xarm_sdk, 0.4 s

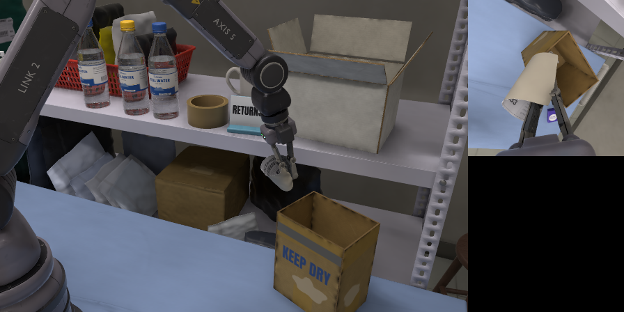R 480 4 270, 28 1 -96, 96 -5 28, 1. Camera 144 -581 640, 33 83 -45, 93 -37 0
arm.set_servo_cartesian([479.9, 3.8, 269.7, 163.8, -1.3, 87.4])
arm.set_gripper_position(11)

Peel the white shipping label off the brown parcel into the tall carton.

arm.set_servo_cartesian([490.8, -40.0, 286.7, 171.0, -2.2, 70.7])
arm.set_gripper_position(0)
